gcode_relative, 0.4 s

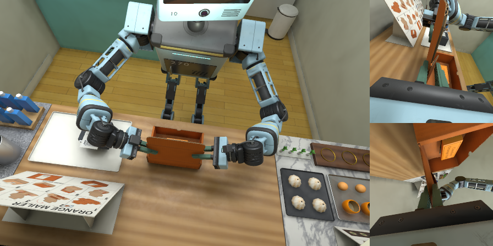R 588 -90 163, -3 88 -47, -100 -3 2, 7. L 583 70 183, -1 -92 -39, -100 1 2, 17. Base. Camera 874 2 898, -50 1 -86, -12 99 8

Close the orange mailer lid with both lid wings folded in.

T1 G91 G1 X0.0 Y0.0 Z0.0 A0.0 B0.0 C0.0 S0.1
T2 G91 G1 X4.9 Y-1.5 Z-0.2 A0.0 B0.0 C0.0 S0.1
